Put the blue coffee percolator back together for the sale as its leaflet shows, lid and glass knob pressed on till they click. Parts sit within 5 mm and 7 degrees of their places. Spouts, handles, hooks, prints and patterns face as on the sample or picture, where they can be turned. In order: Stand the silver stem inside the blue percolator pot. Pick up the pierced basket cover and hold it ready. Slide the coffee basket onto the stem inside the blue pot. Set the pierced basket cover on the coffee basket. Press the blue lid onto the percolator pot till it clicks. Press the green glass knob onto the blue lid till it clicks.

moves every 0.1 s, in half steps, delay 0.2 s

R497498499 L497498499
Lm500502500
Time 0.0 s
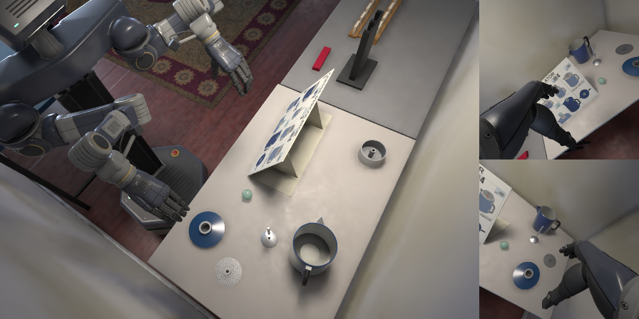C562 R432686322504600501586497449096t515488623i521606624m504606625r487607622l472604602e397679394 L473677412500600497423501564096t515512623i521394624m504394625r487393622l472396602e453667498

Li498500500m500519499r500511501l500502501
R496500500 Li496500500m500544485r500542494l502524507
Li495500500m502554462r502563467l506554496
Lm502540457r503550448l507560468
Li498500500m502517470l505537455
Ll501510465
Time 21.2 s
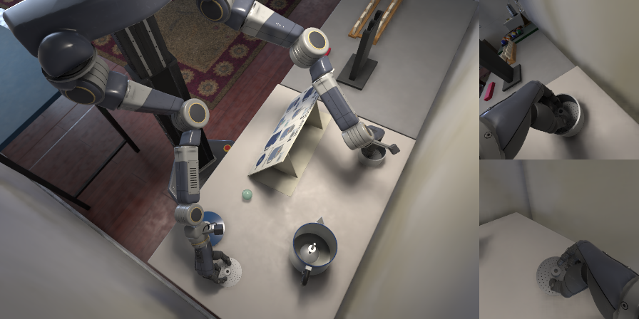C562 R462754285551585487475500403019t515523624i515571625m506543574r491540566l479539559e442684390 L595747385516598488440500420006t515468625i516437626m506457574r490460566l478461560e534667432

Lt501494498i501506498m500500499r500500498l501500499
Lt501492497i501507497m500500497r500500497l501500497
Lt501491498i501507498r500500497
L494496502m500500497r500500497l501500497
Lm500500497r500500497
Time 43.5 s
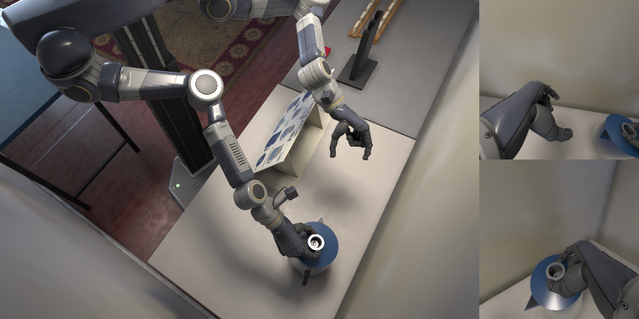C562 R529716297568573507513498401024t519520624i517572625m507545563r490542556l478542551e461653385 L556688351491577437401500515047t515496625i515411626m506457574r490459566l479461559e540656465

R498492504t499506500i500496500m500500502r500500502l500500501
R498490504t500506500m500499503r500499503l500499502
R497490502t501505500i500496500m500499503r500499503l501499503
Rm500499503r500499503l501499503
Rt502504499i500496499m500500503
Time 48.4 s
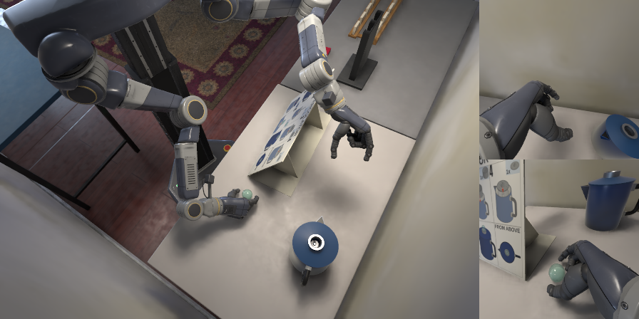C562 R480752349527573563592500460037t515511625i515582626m506544574r490541566l479539559e440685394 L557688350491577437401500515047t515496625i515411626m506457574r490459566l479461559e540655465

R498496501t500504500i500495500
Rt500504500i500494500
Rt500504500i500494500
Rt500504500i500494500
Rt500504500i500494500
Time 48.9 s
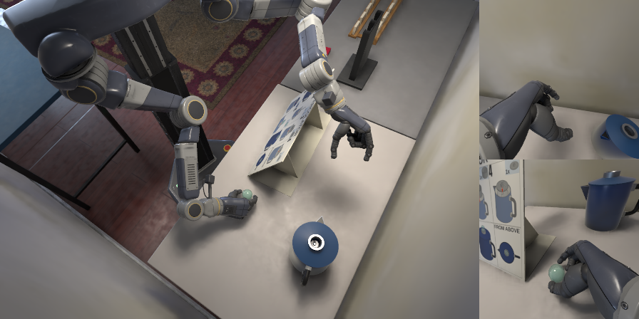C562 R480752348527573563592500460025t515518625i515574626m506544574r490541566l479539559e440685394 L557688350491577437401500515047t515496625i515411626m506457574r490459566l479461559e540655465

Rt500505500i500494500
Rt500504499i500495499
R497496500t500510498i501490497m500500498r500500498l500500498
R497480500500502500500t501516496i502484495m500500497r500500497l501500497
R502458496500504500500m500500497
R517440479500510500500t501517496i502484496m500500497r500500497l501501497e526472505
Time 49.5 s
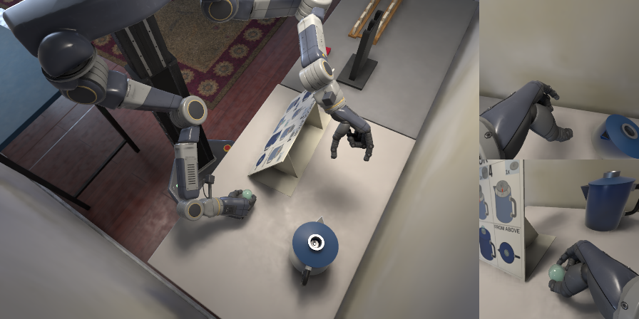C562 R480752348527573563592500460020t515521625i515569626m507544574r490541565l479539559e440685394 L557688350491577437401500515047t515496625i515411626m506457574r490459566l479461559e540655465

R535428463499516498500m500500497r500500497e536462495
R545426450500520500500m500500497l500500498
R549428445500522500500m500500497r500500497l500500498
R550430444500524500500
R550432444500524500500m500500497r500501497l500501498e533456484
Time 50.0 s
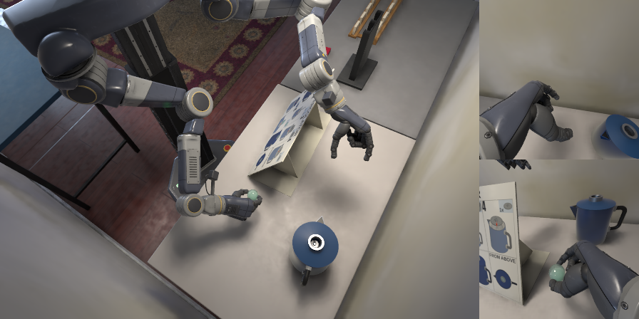C562 R487735341534573559586500449019t515522624i515569625m507544568r490541561l479540555e447678394 L557688350491577437401500515047t515496625i515411626m506457574r490459566l479461559e540655465

R552434443499524498500e533454480
R556438442499524498500m500500497l500501498e529458478
R559444439500522500500m500501498r499501499e525460476
R560448436500522500500e521460471
R561452435499524498500e518462468
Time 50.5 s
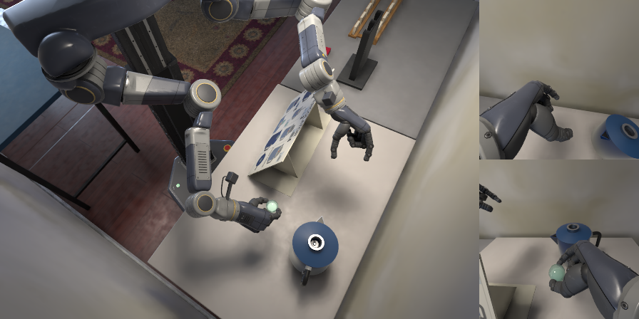C562 R503717324547573549573500431019t515522624i514569625m507544564r491541557l479541552e455666390 L557688350491577437401500515047t515496625i515411626m506457574r490459566l479461559e540655465

R561458435499524498500e514466466
R560464436500522500500e511472461
R556472442500522500500e509472463
R546484452499518498500
R535494463499514498500
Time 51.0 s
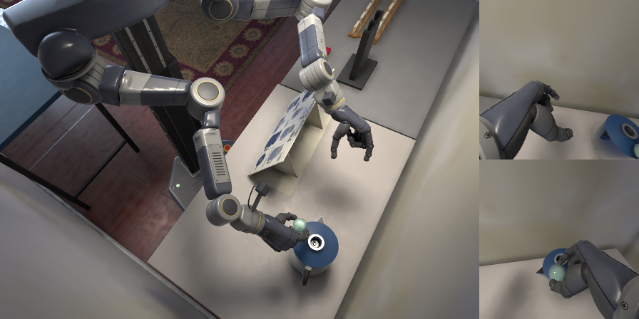C562 R519706307555573540558500419020t515522624i514569625m507545563r490542557l478541551e460656381 L557688350491577437401500515047t515496625i515411626m506457574r490459566l479461559e540655465

R518510481500510500500
R505518496
R496514501
hold
R497500502
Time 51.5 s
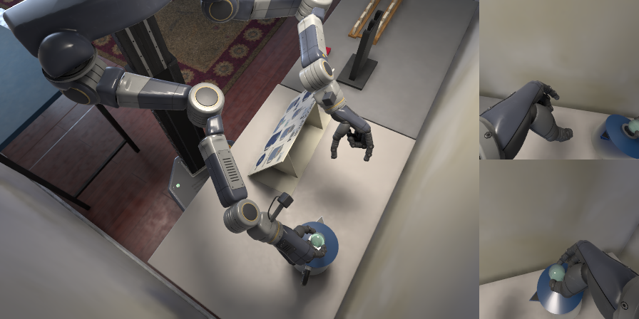C562 R530705297560573532547501412020t515522624i514569625m507545563r490542557l478541551e460654375 L557688350491577437401500515047t515496625i515411626m506457574r490459566l479461559e540655465

R497500502
hold
hold
R498508501t501520495i503480494r500501499
R498516501t502530491i505471489r500501500
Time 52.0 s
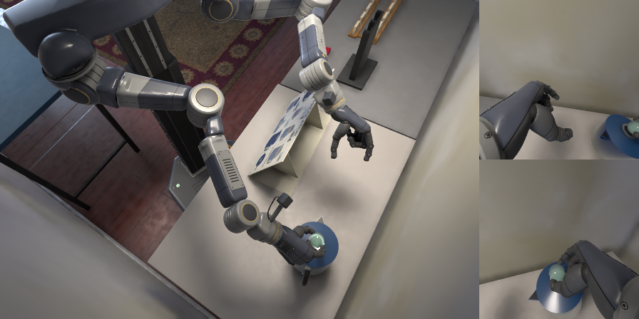C562 R530706297560573532547500412020t515522624i514569625m507545563r490542557l478541551e460655375 L557688350491577437401500515047t515496625i515411626m506457574r490459566l479461559e540655465

R497518500t503531490i506469488
R497516500t503532490r500501500
R496516501
R497516502
R498518501
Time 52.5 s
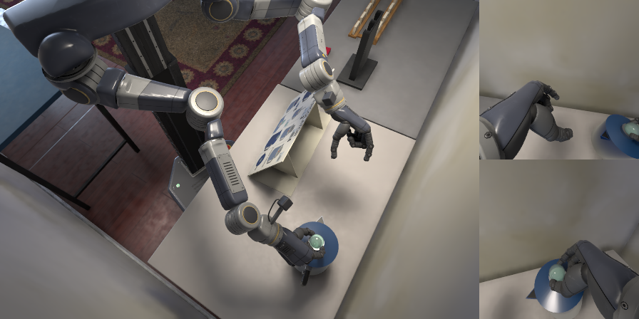C562 R530710297560573532547500412019t514522624i514568625m507545563r490543556l478541551e459657374 L557688350491577437401500515047t515496625i515411626m506457574r490459566l479461559e540655465

R497526502500500500500
R497534502
R498542501
R497548502e494512489
R498552504
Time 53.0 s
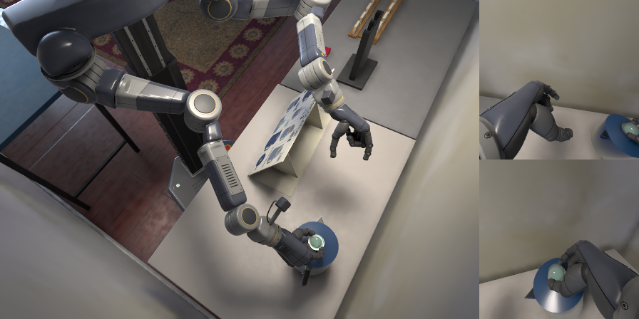C562 R530712297562572532546499411019t518521625i515567625m507545563r490543556l478541551e458659373 L556688351491577437401500515047t515496625i515411626m506457574r490459566l479461559e540655465

hold
R499550506t498533489l500501500
hold
hold
R500536507t496531491i503475491r500500499
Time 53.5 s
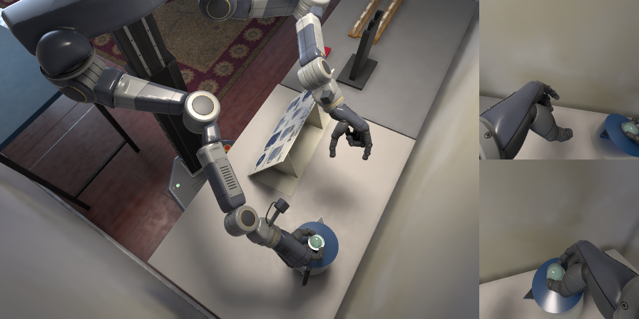C562 R530713296563571531546498411020t522520624i516566624m507545563r490543556l478542551e458659371 L556688351491577437401500515047t515496625i515411626m506457574r490459566l479461559e540655465

R500522507t494523495i501483496
R500512507t494518496i500487497
R500500507t495514497i500490498
R499496506t495512498i500492499
R498492507t497510499i501494499
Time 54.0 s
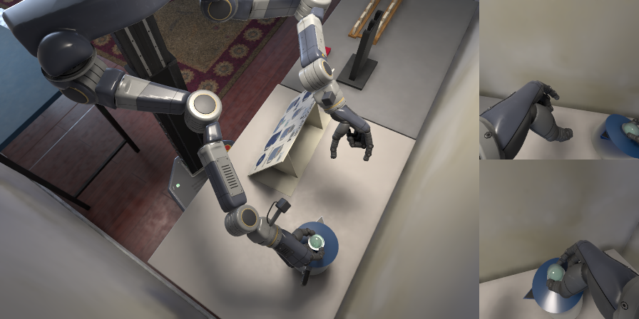C562 R530712296561572532546499411021t520520624i516566624m507545563r490543556l478542551e459658372 L557688350491577437401500515047t515496625i515411626m506457574r490459566l479461559e540656465

R496490505t499508499i501495499m500500501r500499501l501499501
R498488504t500507499i501495499m500500502r500499502l501499502
Rt500505499i500495499m500499503r500499503l501499503
Ri501496499m500499504r500499503
R496490501r500499503l500499502
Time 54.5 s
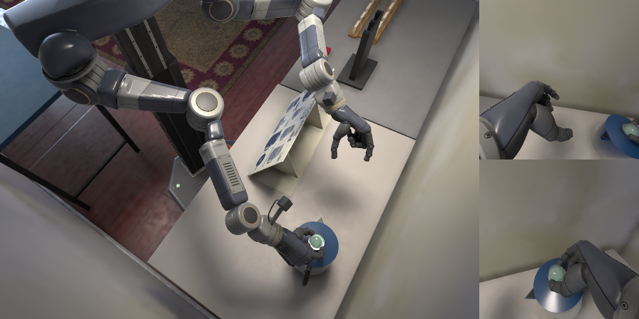C562 R530711297560573532546500411021t516520625i515569625m507545564r490542557l479541552e459657374 L557688350491577437401500515047t515496625i515411626m506457574r490459566l479461559e540655465

Rm500500503l500499502
Rt501504500i500496500r500499502
Rm500500502
R497500500l501500501
Rr500500501
R496498501t500502500i500498500
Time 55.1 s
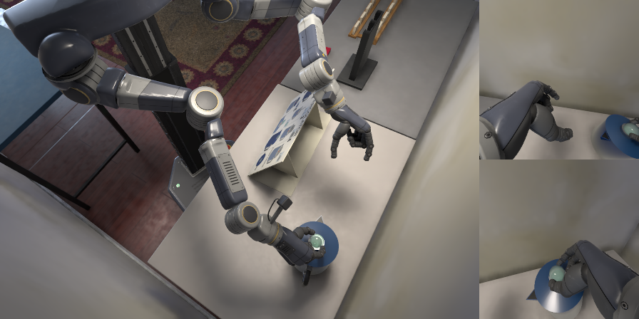C562 R530710297561573532547500412020t516521625i515569626m507543569r490541562l478540556e459657374 L557688350491577437401500515047t515496625i515411626m506457574r490459566l479461559e540655465

R496494501t500501500i500501500m500500499r500500499l500500499
R498484501t500499500i500502500r500500499
R498468501t500497500i500503500
R494448502t500493500i500509500m500500501r500500501l500500501e510468507
R491426502t500486499i500515499m500500502r500500502l500500502
R488416501t500482499i501519499m499500504l500499502
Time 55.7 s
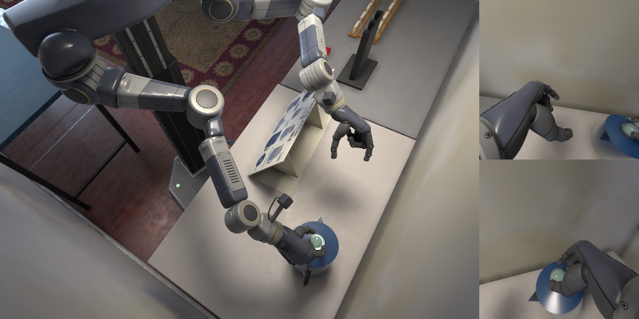C562 R530706297561573532547500411022t515520625i515571626m507543569r490541561l479540555e460655375 L557688350491577437401500515047t515496625i515411626m506457574r490459566l479461559e540655465

R484418502t500488500m499500504r500500502l501499502
R481426502i500507500r500500502l500500502
R482440503r500500502l500500502e506468505
R484454502
R487470503r500500501
